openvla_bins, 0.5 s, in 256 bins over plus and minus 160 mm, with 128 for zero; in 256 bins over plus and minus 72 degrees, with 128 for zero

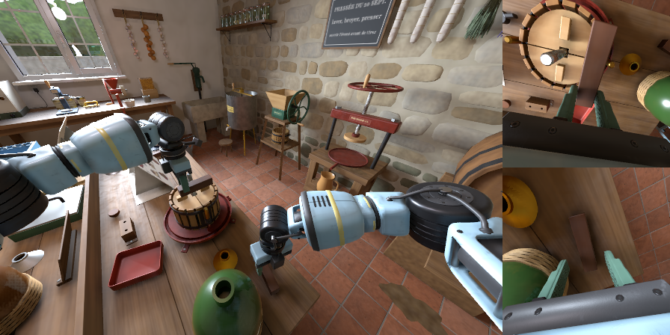R 57 311 528, 0 83 56, 92 -23 33, 59. L -230 62 573, 0 82 57, 62 45 -65, 29. Base. Camera 636, 0 -83 -57

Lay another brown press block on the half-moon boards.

131 136 127 129 128 128 131 128 128 128 128 128 128 0 128 128 128
